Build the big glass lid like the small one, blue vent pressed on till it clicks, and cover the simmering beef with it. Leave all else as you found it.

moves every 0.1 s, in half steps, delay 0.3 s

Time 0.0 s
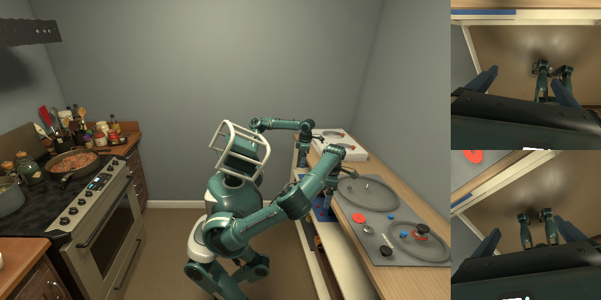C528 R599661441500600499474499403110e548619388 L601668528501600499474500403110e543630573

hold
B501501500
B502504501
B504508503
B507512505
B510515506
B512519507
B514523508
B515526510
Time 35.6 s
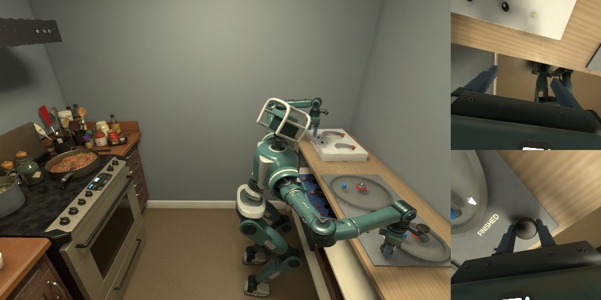C528 R657704410500600500448500415042e584666402 L647668626501600500496500400110e580630657

R527468582500468500500e542470517
R531486594500468500500e551468523
R533490605502468500500
R534490611502470500500
R537490609500470500500
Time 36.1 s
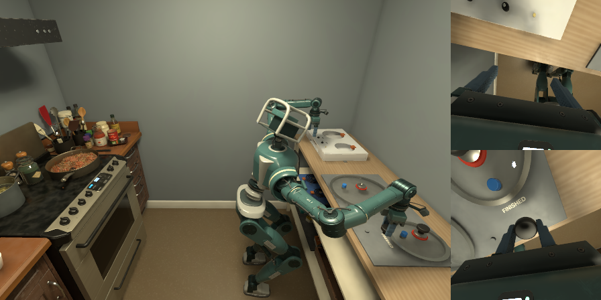C528 R662691426500600500470500405042e592658405 L647668626501600500496500400110e580630657

R537490609500470500500
R535490609502470500500e565468551
R535490609502472500500e562468557
R537488609500472498500e563472563
R537488609500470498500e566478570
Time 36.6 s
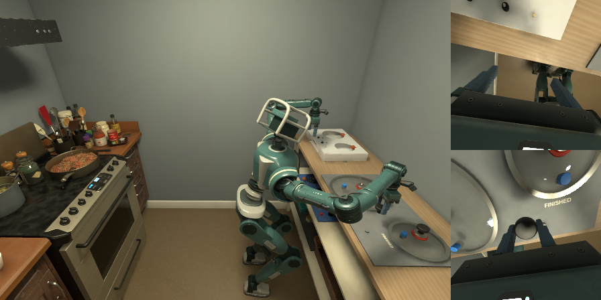C528 R671688454500600500498500400042e608650414 L647668626501600500496500400110e580630657

R535488609500470500500e559480573
R535490609500470500500
R535490607500472500500
R533490597502474498500
R527492583502478498500
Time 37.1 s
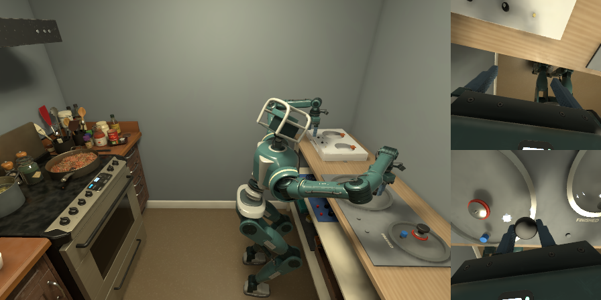C528 R681685483500600500524500403042e625643431 L647667626501600500496500400110e580630657

R520494560500484498500
R512496538500490500500
R505498517500494500500
hold
hold
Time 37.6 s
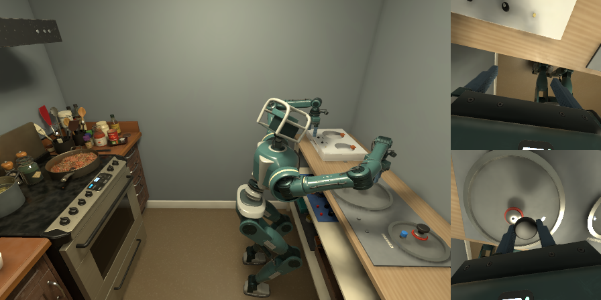C528 R688683504500600500543500410042e636642451 L647668626501600500496500400110e580630657

hold
R500500500
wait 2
R490510513
R482520523
R477530529e502504500
R482534523e502504500
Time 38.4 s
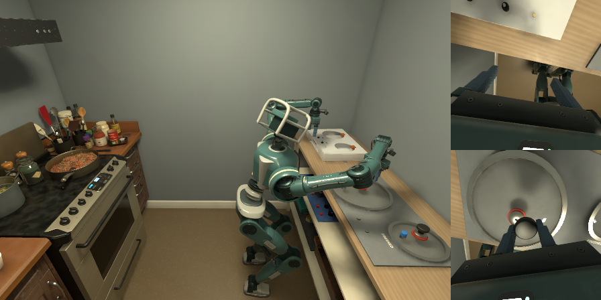C528 R688683505500600500544500410042e637642453 L647668626501600500496500400110e580630657

R488534512
R495530505
R500524500
R500520500
hold
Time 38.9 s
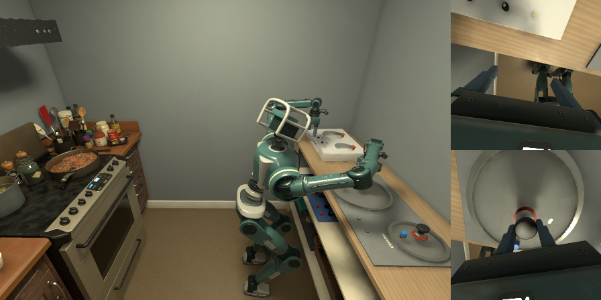C528 R684691511500600500544500410042e638643453 L647668626501600500496500400110e580630657

R502508498
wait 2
R502508498500544500500
R502508498500588502500
R503508496502610502500e493482503
R503508496502612502500
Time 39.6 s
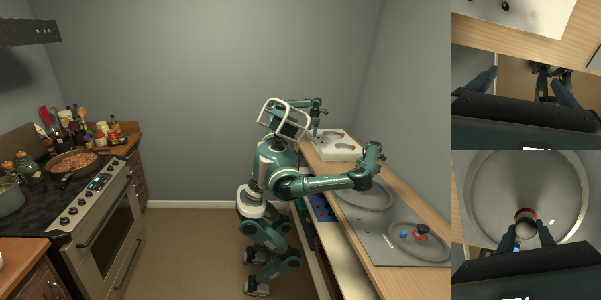C528 R684693511500600500544500410042e638645452 L647668626501600500496500400110e580630657

R503508496502612500500
R503508496502612500500
R503508496502612502500
R503508496502614502500e493482505
R503508496500612500500
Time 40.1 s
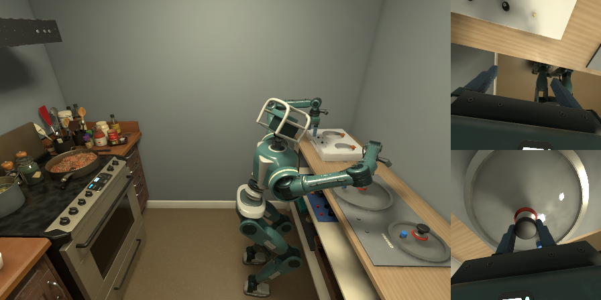C528 R684693511500600500459500409042e637641453 L647668626501600499496499400110e580630657

R503508494498612500500
R503508494500612502500
R503508494500612502500e490480509
R501508494500612502500
R501508494498612502500
